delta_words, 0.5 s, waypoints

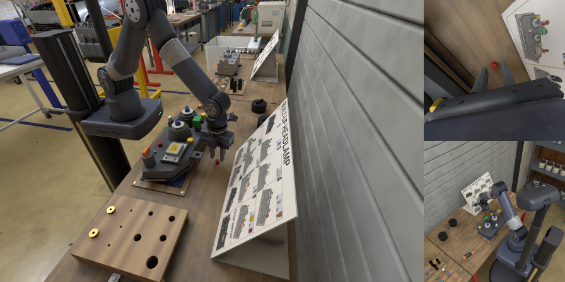R 5 520 554, 0 100 1, 87 1 -49, 31. Base. Camera 1417, -2 63 78, 100 3 0

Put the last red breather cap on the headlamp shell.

R down 21 tipaway 0 close 31 B500500500
